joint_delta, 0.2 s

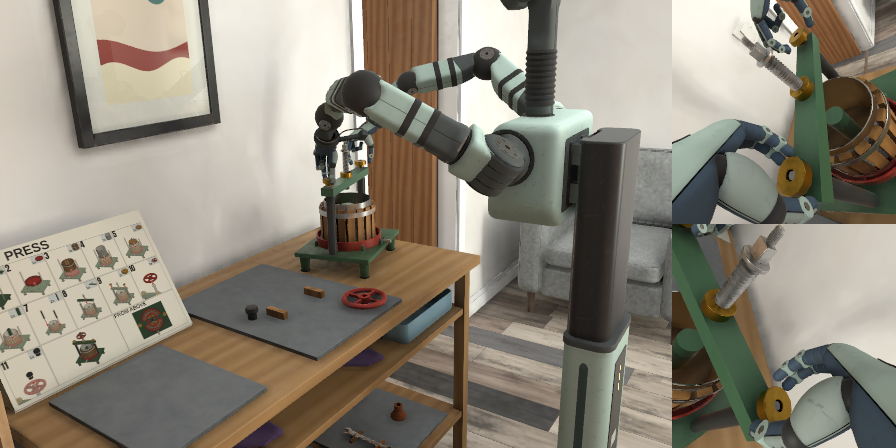R joints 131 20 42 79 29 -25 -50, 620 -113 277, -2 -1 -100, 84 55 -2, 42, tips 13 12 104, 20 67 105, 5 67 106, -8 34 53. L joints 130 32 56 94 40 -17 -59, 566 112 276, -1 0 -100, -76 65 1, 43, tips 12 -12 104, 20 -68 105, 6 -68 105, -8 -34 52. Torso joints 822. Base. Camera -401 1368 643, 58 -76 -30, -80 -59 -5

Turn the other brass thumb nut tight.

R451495467378372285287498t500502500i500499500m500498499r500500502 L524439510543619638795498t500498500i500500500m500500500r499500503 B500500500
